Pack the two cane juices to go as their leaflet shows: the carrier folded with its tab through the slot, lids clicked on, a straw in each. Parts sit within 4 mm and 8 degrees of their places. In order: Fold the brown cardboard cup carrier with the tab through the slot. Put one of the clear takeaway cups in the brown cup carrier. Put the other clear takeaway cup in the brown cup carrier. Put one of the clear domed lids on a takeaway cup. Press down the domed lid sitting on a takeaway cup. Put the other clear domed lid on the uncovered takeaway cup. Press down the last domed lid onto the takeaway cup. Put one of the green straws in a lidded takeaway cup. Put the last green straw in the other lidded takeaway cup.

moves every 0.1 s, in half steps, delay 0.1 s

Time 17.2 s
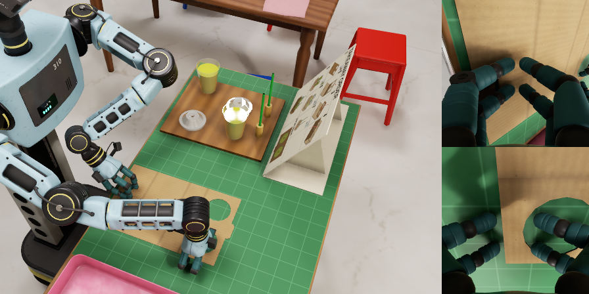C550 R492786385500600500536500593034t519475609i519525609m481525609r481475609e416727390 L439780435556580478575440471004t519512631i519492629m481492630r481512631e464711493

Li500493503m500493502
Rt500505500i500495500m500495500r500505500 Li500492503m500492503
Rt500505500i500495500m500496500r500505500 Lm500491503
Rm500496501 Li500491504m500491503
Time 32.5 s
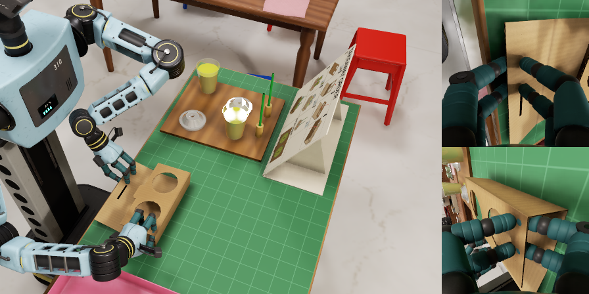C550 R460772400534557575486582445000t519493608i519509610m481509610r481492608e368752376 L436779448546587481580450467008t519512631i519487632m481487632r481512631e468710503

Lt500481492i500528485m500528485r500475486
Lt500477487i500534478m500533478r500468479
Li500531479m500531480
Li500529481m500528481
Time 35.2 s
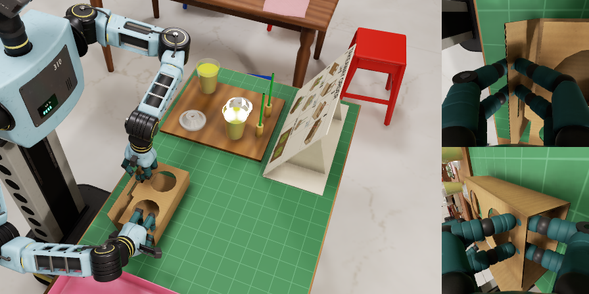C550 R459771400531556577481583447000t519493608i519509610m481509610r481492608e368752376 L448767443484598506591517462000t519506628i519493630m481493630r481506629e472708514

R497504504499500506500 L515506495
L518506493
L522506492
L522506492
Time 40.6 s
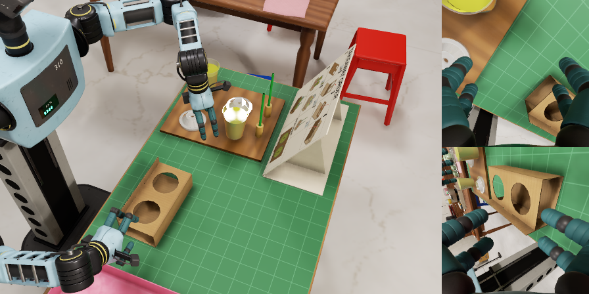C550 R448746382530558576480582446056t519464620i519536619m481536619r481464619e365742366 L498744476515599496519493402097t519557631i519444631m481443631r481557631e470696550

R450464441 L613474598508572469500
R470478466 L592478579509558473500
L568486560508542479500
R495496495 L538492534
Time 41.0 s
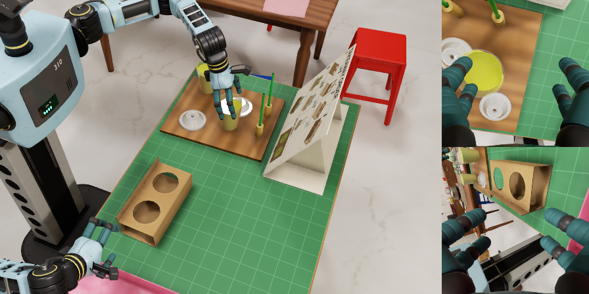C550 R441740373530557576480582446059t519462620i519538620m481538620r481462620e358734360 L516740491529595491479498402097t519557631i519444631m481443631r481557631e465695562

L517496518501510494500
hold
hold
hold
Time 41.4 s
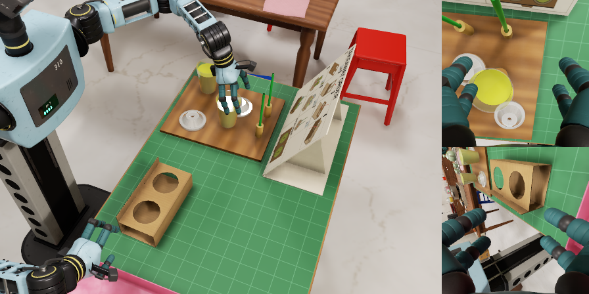C550 R441740372530557576480582446059t519462620i519538620m481538620r481462620e358734359 L520739494532594490472500404097t519557631i519444631m481443631r481557631e463695565

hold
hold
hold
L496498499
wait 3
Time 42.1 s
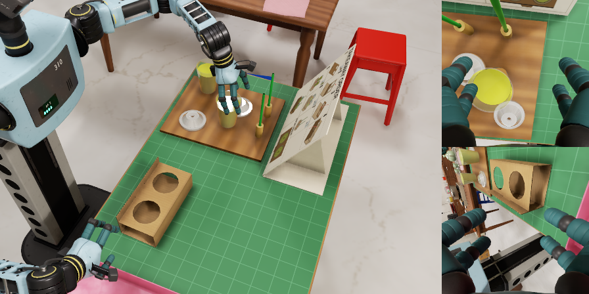C550 R441740372530557576480582446059t519462620i519538620m481538620r481462620e358734359 L520739494532594490472500404097t519557631i519444631m481443631r481557631e463695565

hold
L490510518t500498501i500502501m500503501r500496501
L482520537500500498500t500493501i500510502m500511502r500489502
L473536564t500498501i500503501m500504501r500496501
L466550577t500494501i500510501m500510501r500490501
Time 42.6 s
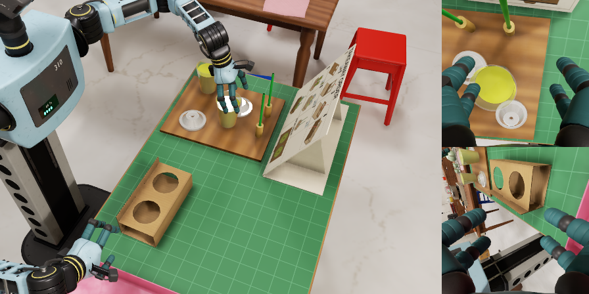C550 R441740372530557576480582446059t519462620i519538620m481538620r481462620e358734359 L518741497532594491472500404088t519553632i519448633m481448632r481551632e462696567

L470570568t500501499i500499499m500499499r500500499
L479580545t500495500i500507500m500508500r500492500
L489574522t500503498i500494498m500494498r500507498
L494556509t500503499r500507499
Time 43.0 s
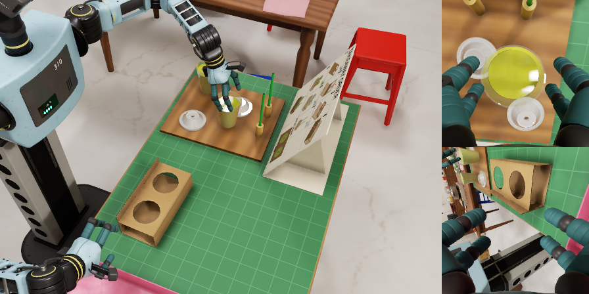C550 R440740373530557576480582446059t519462620i519538620m481538620r481462620e358734359 L514750507533594490472500404083t519551632i519451633m481451632r481547632e454699576

L497530504
L498512502
hold
Lt500495500i500505500m500506500r500496500
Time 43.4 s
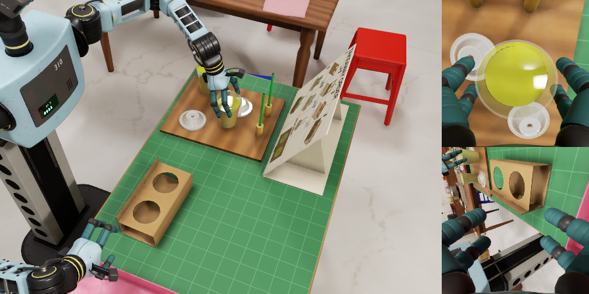C550 R441740372530557576480582446059t519462620i519538620m481538620r481462620e358734359 L514758508532594491472500404091t519554631i519446631m481447631r481553631e453700576

hold
Lt500495500i500505500m500506500r500496500
Lt500495500i500505500m500506500r500496500
Lt500495500i500505500m500506500r500496500
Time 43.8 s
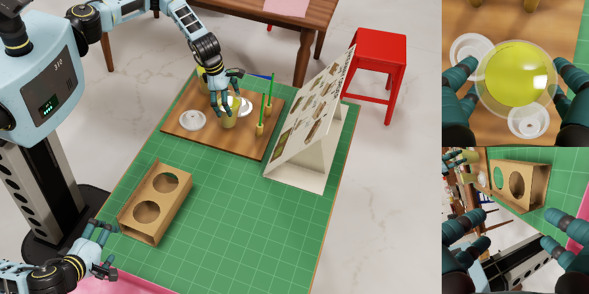C550 R441740372530557576480582446059t519462620i519538620m481538620r481462620e358734359 L514758508532594491472500404082t519549631i519450631m481452631r481550631e453700576

Lt500495500i500505500m500506500r500496500
Lt500499500i500505500m500506500r500496500
Lt500501500i500505500m500506500r500495500
Li500505500m500501500
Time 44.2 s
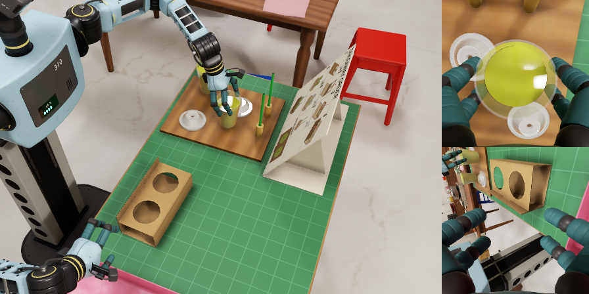C550 R441740372530557576480582446059t519462620i519538620m481538620r481462620e358734359 L514758507532594491472500404073t519545631i519456631m481457631r481546631e453700576

Li500499500r500495500
Lt500496500i500504500m500505500r500496500
Lt500491500i500513500m500514500r500488500
Lt500486500i500522498m500522498r500481499
Lt500486499i500523497m500523497r500479498
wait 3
L498486500
L498468500
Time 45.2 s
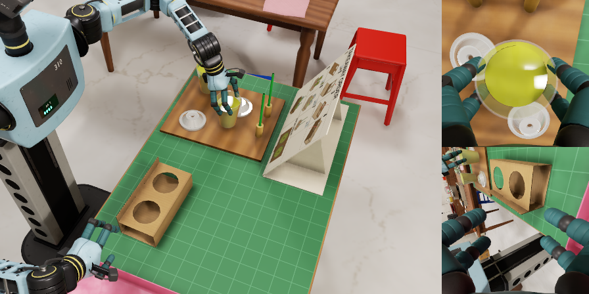C550 R441740372530557576480582446059t519462620i519538620m481538620r481462620e358734359 L514758508532594491472500404068t519543631i519459631m481460631r481542631e453700576

L496440497
L493420495
L481416474
L469428451500502500500e521478476
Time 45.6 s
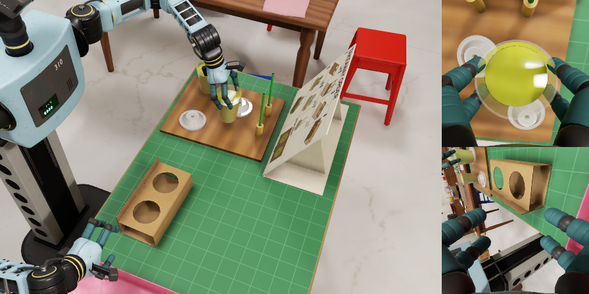C550 R441740372530557576480582446059t519462620i519538620m481538620r481462620e358734359 L513749507532594491472500404068t519543631i519459631m481460631r481542631e453699576

L450450421502504500500
L438470400
L427484386502504500500
L424490381500504500500
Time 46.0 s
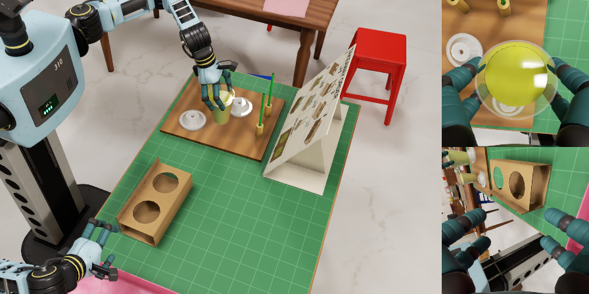C550 R441740372530557576480582446059t519462620i519538620m481538620r481462620e358734359 L506741494532594491471501404068t519543631i519459631m481460631r481542631e458696571

L424490379498506500500
L424490379498506500500e549488406
L424490379498506500500e545486397
L422490381500506500500e539484387
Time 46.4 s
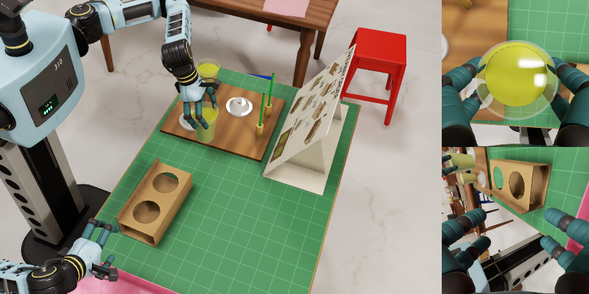C550 R441740372530557576480582446059t519462620i519538620m481538620r481462620e358734359 L494740474532594490468501405068t519543631i519459631m481460631r481542631e467695557

L422492381e530484378
L422492381500506500500
L424490379498506500500
L424490381498506502500
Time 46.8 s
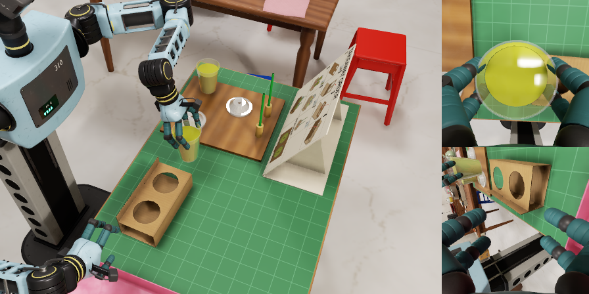C550 R441740372530557576480582446059t519462620i519538620m481538620r481462620e358734359 L481739453532594490466502406068t519543631i519459631m481460631r481542631e473692537

L424490381498506502500
L424490381
L424490381496506499500
L425494383
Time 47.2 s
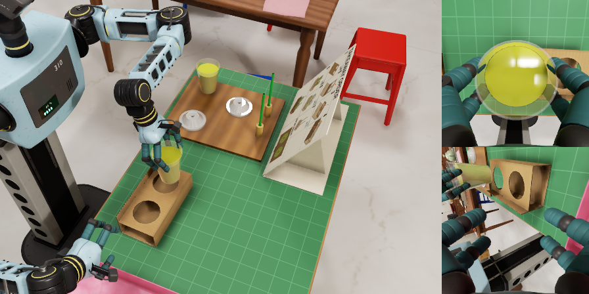C550 R441740372530557576480582446059t519462620i519538620m481538620r481462620e358734359 L469738433531594489463502407068t519543631i519459631m481460631r481542631e473690515

L430504390496506499500
L437516404
L453524429498504500500
L470526453498504500500
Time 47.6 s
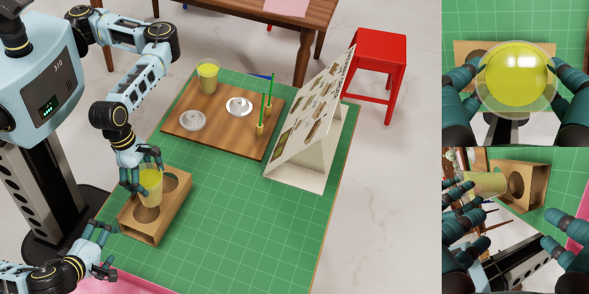C550 R440740372530557576480582446059t519462620i519538620m481538620r481462620e358734359 L458739414531594488461501408068t519543631i519459631m481460631r481542631e466690496

L486518477
L495508493
hold
hold
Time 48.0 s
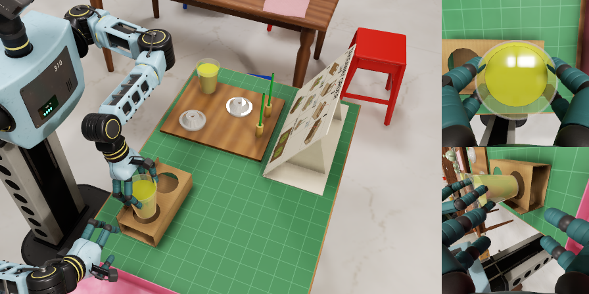C550 R441740372530557576480582446059t519462620i519538620m481538620r481462620e358734359 L455742410531594487459501409068t519543631i519459631m481460631r481542631e462692490

hold
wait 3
L499496506
hold
hold
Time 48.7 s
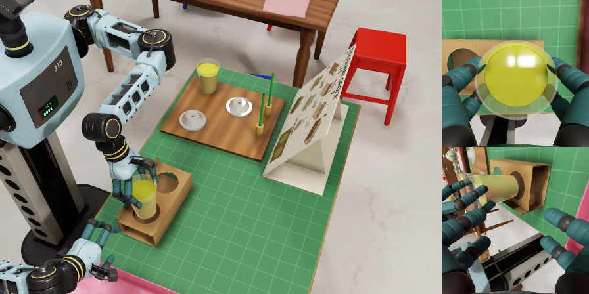C550 R441740372530557576480582446059t519462620i519538620m481538620r481462620e358734359 L455742410531594487459501409068t519543631i519459631m481460631r481542631e463692490

hold
hold
L500512502
L500528502498500500500
L500554502
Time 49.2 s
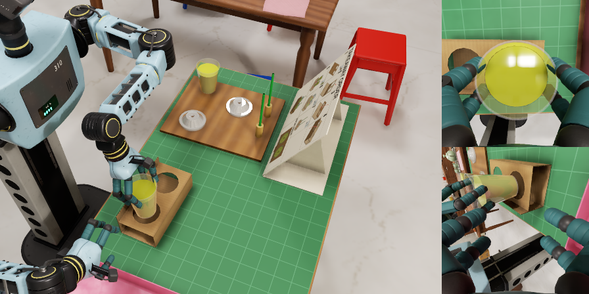C550 R440740372530557576480582446059t519462620i519538620m481538620r481462620e358734359 L456743410531594487459501409068t519543631i519459631m481460631r481542631e463692490

L500570502
L498574502
L497566504
L497548504
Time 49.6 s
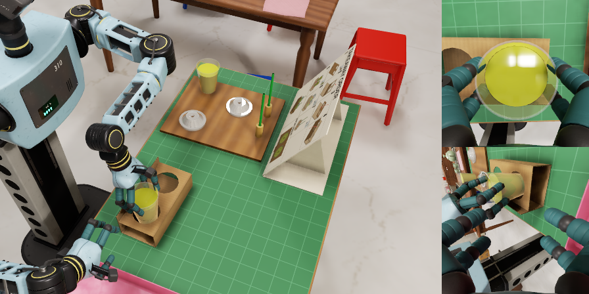C550 R441740372530557576480582446059t519462620i519538620m481538620r481462620e358734359 L456753410531594486459500409068t519543631i519459631m481460631r481542631e463697490

L499532504t499491500i500516499m500517498r500484499
Lt500497500i500505500m500506500r500495500
Lt500501500i500499500m500499500r500501500
Lt500503500i500497500m500497500r500503500
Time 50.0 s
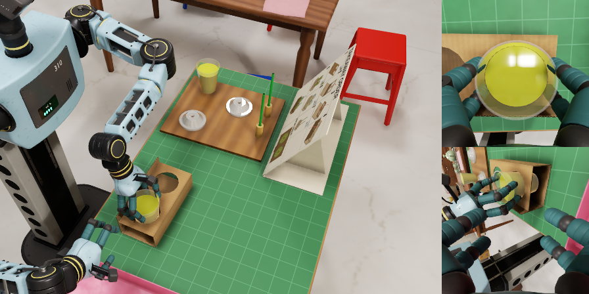C550 R441740372530557576480582446059t519462620i519538620m481538620r481462620e358734359 L456760410531594486459500409069t519543631i519458631m481460631r481542631e463700490

Lt500505500i500495500m500495500r500505500
Lt500508500i500491500m500490500r500509500
Li500493500m500492500r500506500
Lt500502500i500496500
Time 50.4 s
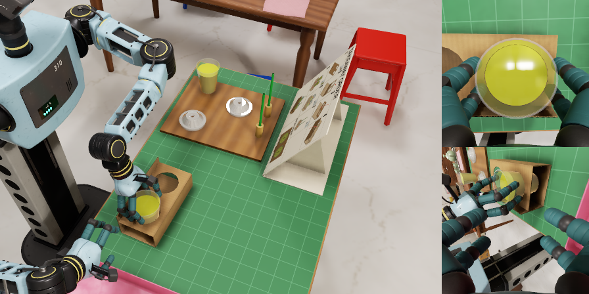C550 R440740372530557576480582446059t519462620i519538620m481538620r481462620e358734359 L456760410531594486459500409080t519549631i519453631m481454631r481548631e463700490

hold
hold
L498486502
L499472504
L499446506
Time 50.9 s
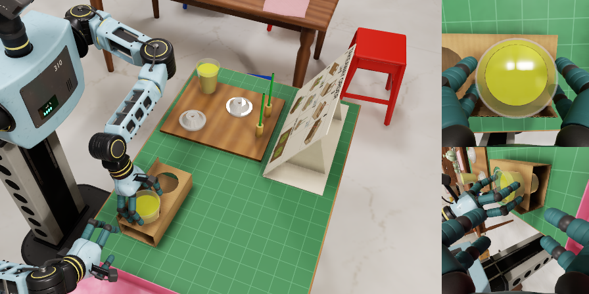C550 R440740372530557576480582446059t519462620i519538620m481538620r481462620e358734359 L456760410531594486459500409086t519552631i519449631m481449631r481551631e463700490

L502428513t500505501i500494500m500494500r500506500
L509422534500496502500
L518432563500492502500t500504500m500495500
L529452600500488502500i500497500
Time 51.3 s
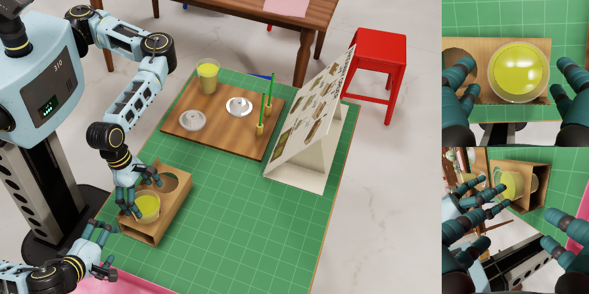C550 R440740372530557576480582446059t519462620i519538620m481538620r481462620e358734359 L456750411531594486459500409094t519556631i519446631m481446631r481554632e464695492

L538472628502484502500
L544486647502480502500
L545492656502480502500
L544494660504480503500
